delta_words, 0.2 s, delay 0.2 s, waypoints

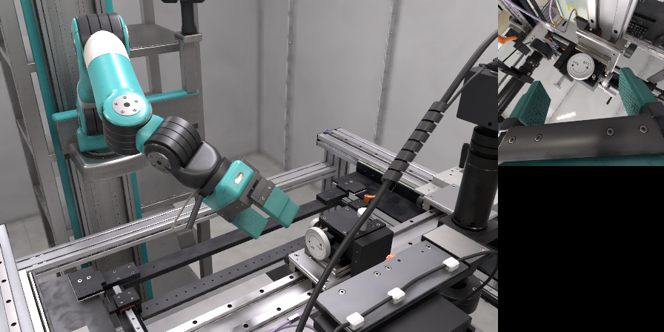R 31 395 580, 78 62 -13, -41 65 63, 94. Camera 1726, 0 46 89, 100 1 0

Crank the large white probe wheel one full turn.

R left 9 up 6 away 4 tipnear 1 tipright 1
